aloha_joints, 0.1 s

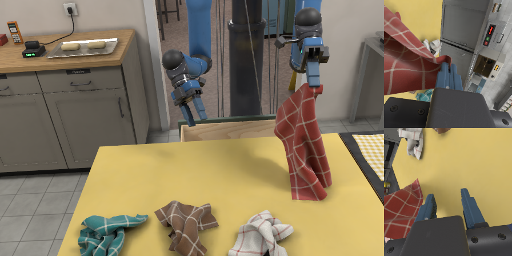R joints 18 -2 123 30 -85 21, 523 -242 956, 64 32 -70, -29 -74 -61, 44. L joints -16 19 121 -8 -84 96, 637 86 1117, 84 -10 -54, 53 -7 84, 2. Torso joints 681. Base. Camera 1492 -210 1547, -84 -4 -54, -1 100 -7
[-0.283, 0.338, 2.116, -0.140, -1.458, 1.670, 0.02, 0.312, -0.037, 2.146, 0.525, -1.487, 0.364, 0.47, 0.681, 0.000, 0.000, 0.000]

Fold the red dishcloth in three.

[-0.253, 0.376, 2.208, -0.012, -1.536, 1.573, 0.00, 0.316, -0.056, 2.149, 0.604, -1.465, 0.449, 0.47, 0.681, 0.000, 0.000, 0.000]
